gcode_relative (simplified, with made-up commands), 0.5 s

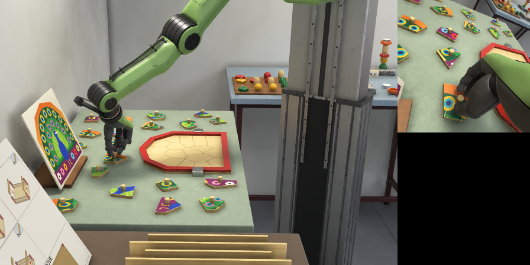R 383 -454 812, 8 -12 -99, -99 -15 -6, 19, tips 15 30 125, 24 64 125, 6 63 125, -10 40 66. Base. Camera 1446 609 1404, -77 -54 -34, -58 81 1

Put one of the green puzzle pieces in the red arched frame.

G91 G1 X-0.1 Y0.1 Z-3.9 A0.4 B-0.1 C0.0 S2.1
M100 (thumb) 0.2 7.3 0.1
M100 (index) 0.1 -7.5 0.1
M100 (middle) 0.0 -7.7 0.1
